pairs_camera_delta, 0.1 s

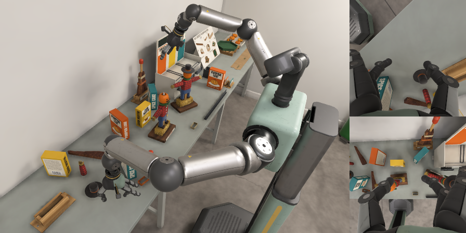R -51 -354 1388, -44 57 70, 45 -53 72, 62, tips 0 -41 145, 23 102 129, 0 39 147, -23 102 129. L -264 353 1075, -10 79 60, -94 13 -32, 71, tips 0 45 145, 23 -101 131, 0 -44 147, -23 -103 129. Base. Camera 1095, 6 -77 -63

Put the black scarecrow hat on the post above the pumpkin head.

R: position x=+0 y=+0 z=+0 rotation rx=-0.1 ry=+0.0 rz=+0.0 grip=+1 thumb thumb_x=+0 thumb_y=+0 thumb_z=+0 index index_x=+0 index_y=+0 index_z=+0 middle middle_x=+0 middle_y=+0 middle_z=+0 ring ring_x=+0 ring_y=+0 ring_z=+1 | L: position x=-21 y=+52 z=-15 rotation rx=+2.1 ry=-5.1 rz=-7.2 grip=+1 thumb thumb_x=+0 thumb_y=+1 thumb_z=+0 index index_x=+0 index_y=-2 index_z=-2 middle middle_x=+0 middle_y=+0 middle_z=+0 ring ring_x=+0 ring_y=+0 ring_z=+1 | base forward=+0 left=+0 turn_left=+0.0
